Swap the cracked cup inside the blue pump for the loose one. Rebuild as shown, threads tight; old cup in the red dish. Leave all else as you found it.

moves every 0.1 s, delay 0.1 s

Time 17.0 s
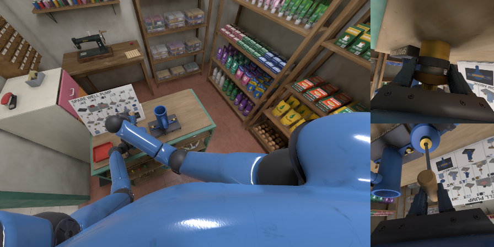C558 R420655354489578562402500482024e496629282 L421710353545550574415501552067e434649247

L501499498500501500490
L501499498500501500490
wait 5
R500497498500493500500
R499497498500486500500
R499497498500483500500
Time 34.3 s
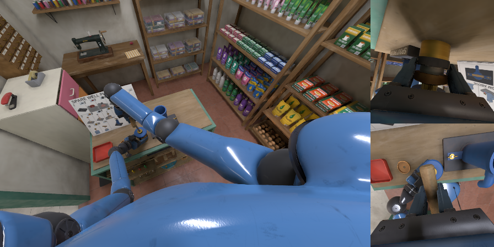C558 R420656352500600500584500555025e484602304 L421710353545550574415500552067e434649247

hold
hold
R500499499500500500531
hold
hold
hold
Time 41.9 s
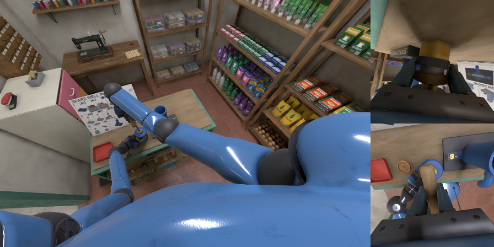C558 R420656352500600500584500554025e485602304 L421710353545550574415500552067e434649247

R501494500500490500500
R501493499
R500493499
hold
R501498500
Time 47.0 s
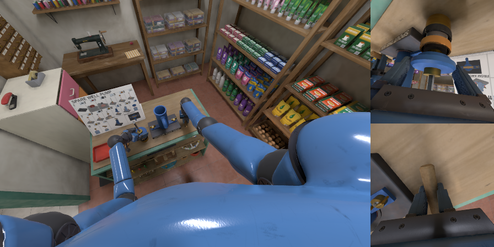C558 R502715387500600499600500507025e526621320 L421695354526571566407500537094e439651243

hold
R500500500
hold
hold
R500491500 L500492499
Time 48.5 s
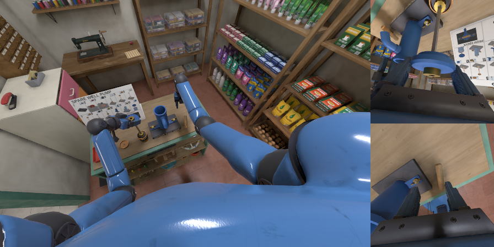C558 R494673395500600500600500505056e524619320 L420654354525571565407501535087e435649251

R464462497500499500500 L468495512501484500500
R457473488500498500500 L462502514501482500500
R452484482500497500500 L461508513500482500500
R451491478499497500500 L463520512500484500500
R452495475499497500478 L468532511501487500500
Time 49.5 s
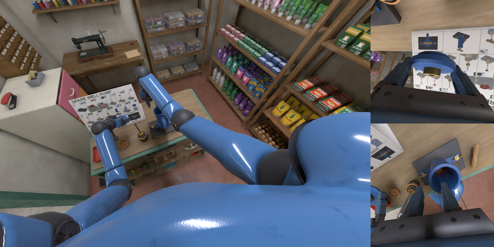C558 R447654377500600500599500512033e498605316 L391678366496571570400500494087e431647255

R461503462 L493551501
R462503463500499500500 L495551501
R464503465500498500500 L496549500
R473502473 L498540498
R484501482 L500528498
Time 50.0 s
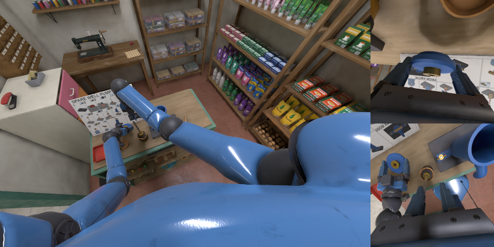C558 R425656357501600500599499515034e487603306 L387707368496571570400500494087e429645259

R493499491 L501517499
L502509499
L502503498
hold
L500499499
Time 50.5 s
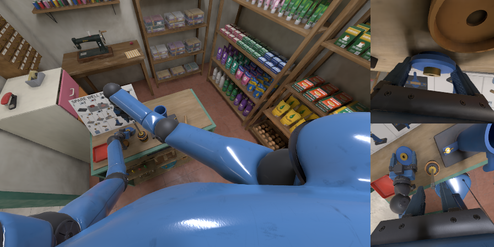C558 R420656352501600500599499516034e484601304 L387718368496571570400500494087e426644263

hold
hold
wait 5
R501499499 L500501499500500500510
hold
R500500499
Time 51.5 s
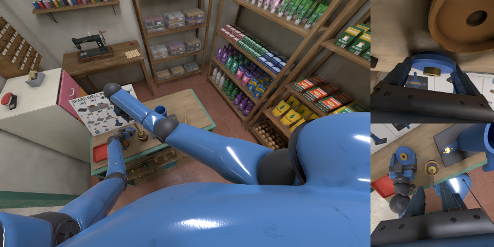C558 R420656352500600500599500516034e484601304 L387718368496571570400500494087e426644263

L500500500
L501496498
L501490494
L503480487500502500500
L505469479501504500500
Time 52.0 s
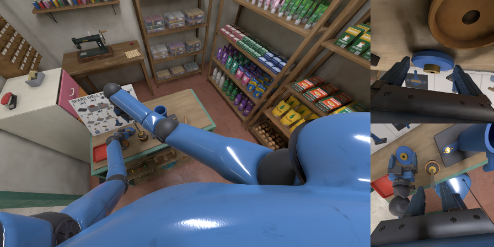C558 R420656352501600500599499516034e484602304 L387715366496571570400500494094e427645261

L510470474501508500500
L515479474500514500500
L518487478500517500500
L519492480500518500500
L520494481500519500500
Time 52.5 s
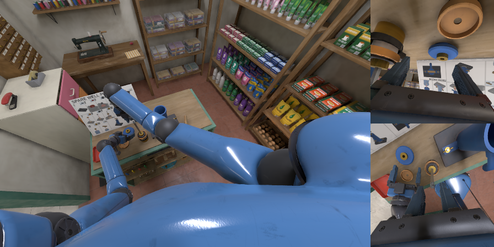C558 R420656352501600500599499516034e484602305 L394702353511571570401500516094e433649248

L520494480500519499500
L519493479500519499500
L519492479500519500500
L521494484500518500472
L524496493500515499500
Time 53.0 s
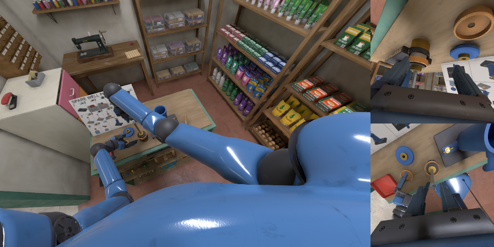C558 R420656352501600500599499516034e484602304 L405699342535571561413500550094e434650244

L523499503500511499500
L518501510500506500500
L511501510
hold
hold
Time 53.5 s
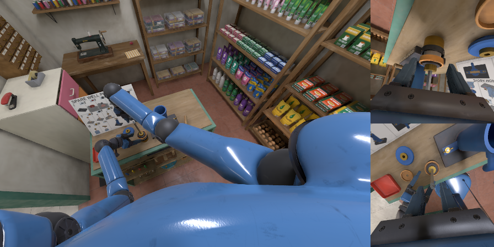C558 R420656352501600500599499516034e484602304 L414699344543571556421500561066e434650245

L500499499
hold
hold
R501506500 L505500506
R501514500500501500500 L509500512
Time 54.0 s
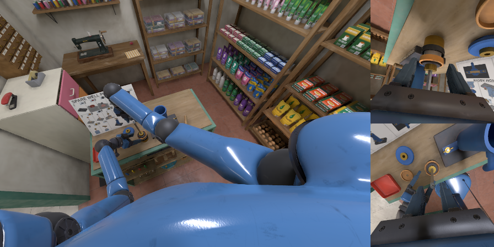C558 R420656352500600500599499516034e484602304 L414699344543571556421500561066e434650246

R501521501 L512500516
R500523501500501501472 L513500518500500500460
R500521500 L513500516500500500460
R500517499500500500500 L510500513500500500460
R500508499 L506500506
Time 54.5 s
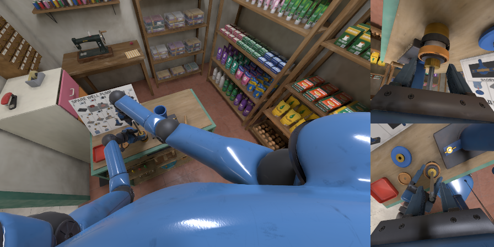C558 R421668352500600500599500514034e485602304 L421699353543571556421500561066e434649250

hold
L500499499
R500500500500500500491
L500500500500500500460
L500500500500500500460
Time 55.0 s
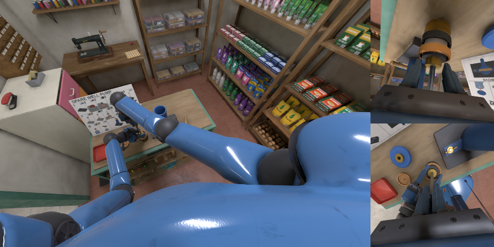C558 R420669352500600500599500514009e484601305 L422699354543571556421500561039e434649251

L500500500500500500468
hold
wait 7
R500505500
R500509500 L500500500500499500500
R500510500 L500500500500493500500
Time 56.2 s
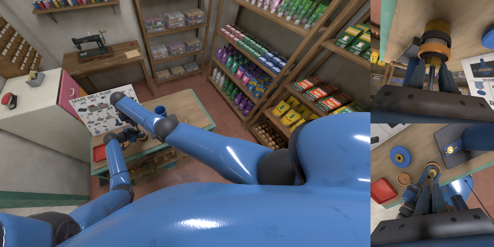C558 R420669352500600500599500514009e484601305 L422699354543571556421500561031e434649251

L499500501500486500500
L499500501500482500500
R501510500 L499500501500482500500
L499500501500483500500
L499500500500483500500
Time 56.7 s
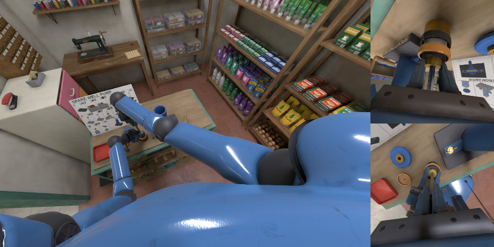C558 R420669353500600501599500514009e483600306 L421699355528571565408500540031e438650245

L499500500500482500500
L499500500500482500500
L499500500500483500500
L499500500499483500500
L499500500499483500500
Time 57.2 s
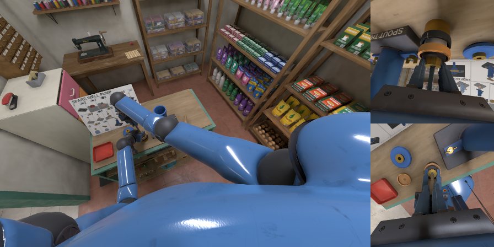C558 R420669353500600501599500514009e483600306 L420699355505570571400500507031e442652238

L499500500500483500500
L499500500500483500500
L499500499500483500500
L499500499500483500500
L499500499499484500500
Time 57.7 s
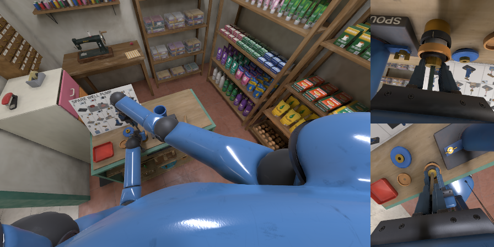C558 R420669353500600501599500514009e483600306 L419699355481570568404500474031e443652237

R500505500 L500500500499490500500
R501501500 L500500500
R500500499
hold
L500500500500500500500
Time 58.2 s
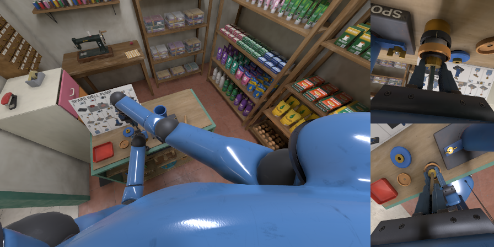C558 R420669352500600500599500514009e484601305 L419699354471571564409500459031e444652237

hold
R500500500499503500500
R500500500499522500500 L500500500
R500500500500543500500
R500500500500552500500
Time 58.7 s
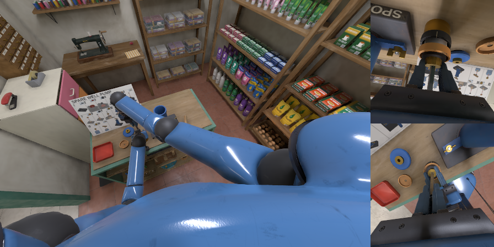C558 R420669352500600500600500500009e484601305 L419699354471571565409500459031e444652237

R501500500500554500500
R500500500500554500500
R500500500500553500500
R500500500500554500500 L501500500
R500500499500554500500
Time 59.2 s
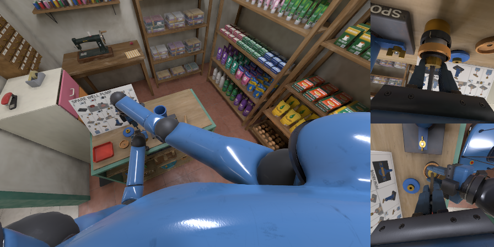C558 R420669352500600500553500415009e484601305 L419699355471570565409500459031e444652237

R500500500500553500500
R500500500500553500500
R500500501500554500500
R500500500500554500500
R501500501500554500500 L502500500
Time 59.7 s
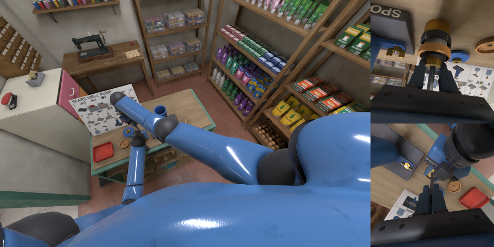C558 R420669352500600500456500410009e484601305 L419699354471571564409500459031e444652237

R501500500500553500500
R501500500500554500500
R500500500500554500500
R500500500500553500500 L501500499
R500500500500553500500
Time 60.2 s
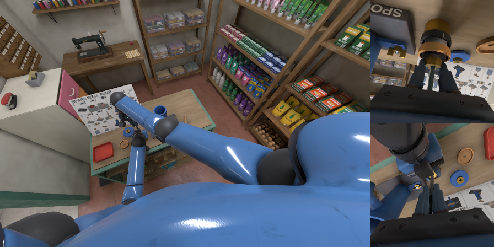C558 R420669352500600500400500492009e484601305 L419699354471571564409500459031e444652237

R501500500500554500500
R501500500500554500500
R501500500500553500500
R500500500500553500500
R500500499500553500500
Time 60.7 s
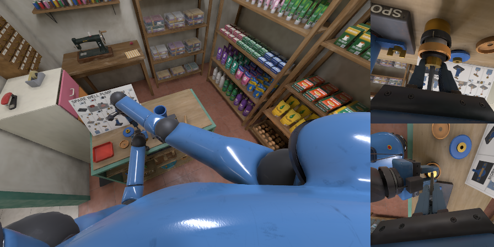C558 R420669352500600500441500581009e484601305 L419698355471570565409500459031e444652237

R500500500500554500500 L500500499
R500500500500554500500
R500500501500550500513
R501500500500530500500
R501500500500511500500
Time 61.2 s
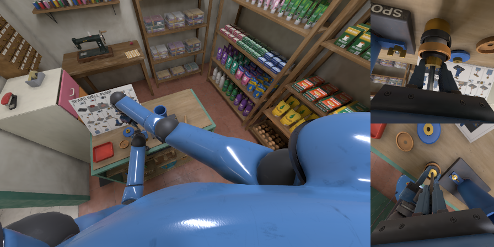C558 R420669352500600500536500593009e484601305 L419698354471571564409500459031e444652237

hold
hold
hold
R500500499500496500500
R500500499500478500500
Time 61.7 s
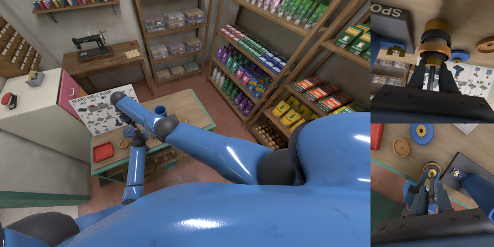C558 R421669352500600500544500590022e484601305 L419698354471570565409500459031e444652237

R500499500500459500500
R500499500500450500500
R501499500500449500500
R501499499500449500500
R501500499500449500500
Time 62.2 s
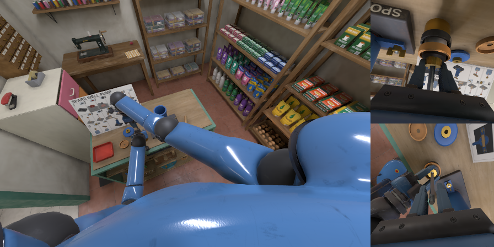C558 R420669352500600500474500597022e484600305 L419698354471570565409500459031e445652237

R500500500500449500500
R500500500500449500500
R500499500500449500500
R501499499500449500500
R501499500499449500500
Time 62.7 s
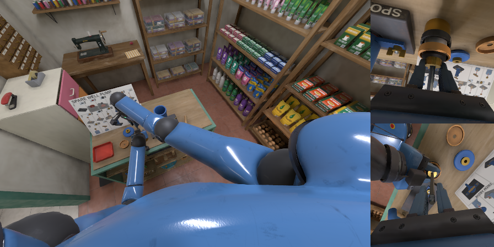C558 R420669352500600500405500532022e484600305 L419698354471570565409500459031e444652237

R501500500499449500500
R500499500500449501500
R500500499500449500500
R501500499500449500500
R501499500500448500500
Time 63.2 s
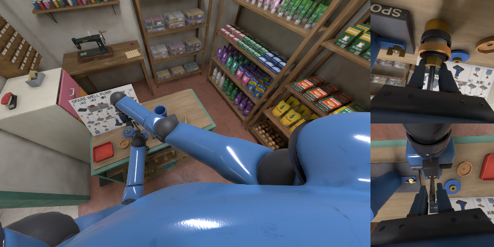C558 R420669352500600500420500439022e484600305 L419698354471570565409500459031e444652237

R501499500500449500500
R500499500500449500500
R500500499500449500500
R500500500500449500500
R501500500500449500500
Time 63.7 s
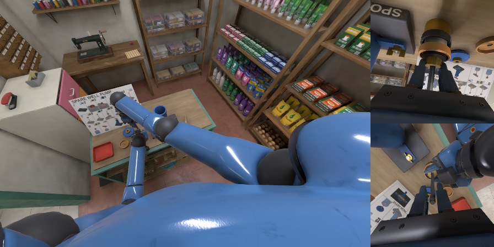C558 R420669352500600500507500400022e484600305 L419698354471570565409500459031e444652237

R501499500500449500484
R501499499500449500500
R500499500500452501500
R500500500500471500500
R501500500500491500500
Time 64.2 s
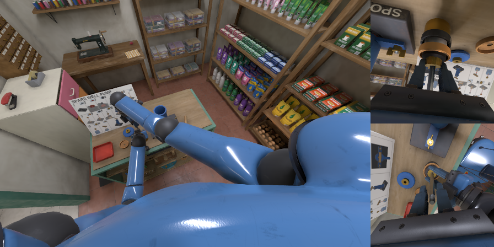C558 R420669352500600500586500449022e484601305 L419698354471570565409500459031e444652237

hold
R501499499500500500495
R500499499500500500495
hold
hold
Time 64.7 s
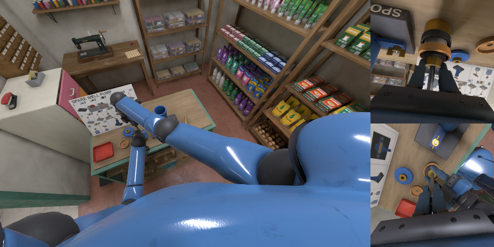C558 R420669352500600500590500456009e484601305 L419698354471570565409500459031e444652237

hold
R501499500500522500500
R501499500500544500500
R500499500500551500500
R500499499500551500500
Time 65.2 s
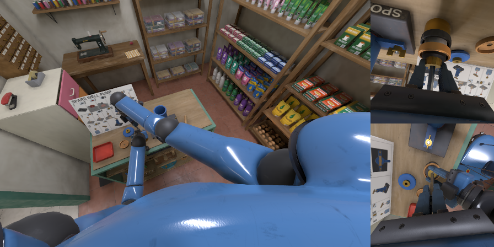C558 R421669352500600500571500429009e484601305 L419698354471570565409500459031e444652237

R500499500500551500500 L501500500
R500499500500551500500
R500499501500552500500
R500499500500552500500
R501499500500551500500
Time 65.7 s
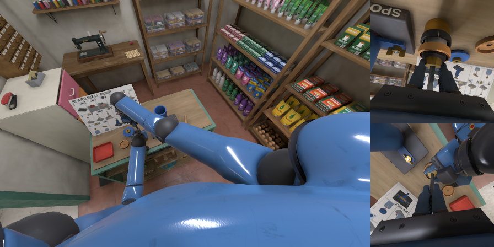C558 R420669352500600500481500402009e484601305 L419698354471571565409500459031e445652237

R501499500500551500500
R501499500500552500500
R500499500500552500500
R500499500500552500500
R500499500500551500500 L501500499
